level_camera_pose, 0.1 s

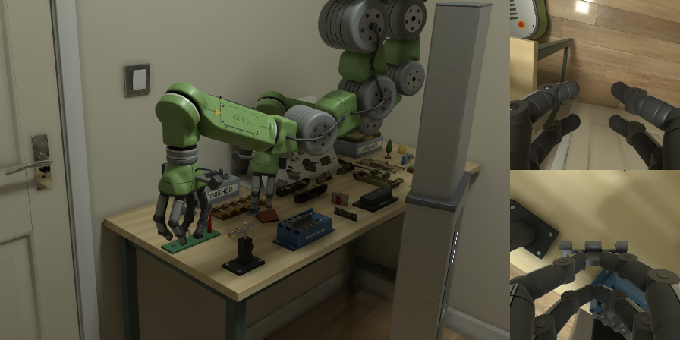R 36 543 1299, -5 100 -7, 10 8 99, 6, tips 18 -13 146, 18 10 146, -18 4 146, -18 -6 146. L -127 468 965, 1 100 0, -55 0 -83, 29, tips 18 22 146, 18 -23 147, -18 -22 146, -18 22 146. Base. Camera 658, 1 33 95, 100 -3 0
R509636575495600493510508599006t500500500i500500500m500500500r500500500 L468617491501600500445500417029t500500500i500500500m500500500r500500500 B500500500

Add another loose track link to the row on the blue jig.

R523633582497600492479508597000t500516493i500478489m500476486r500523487 L468617491500600500445500417029t500499500m500501500r500499500
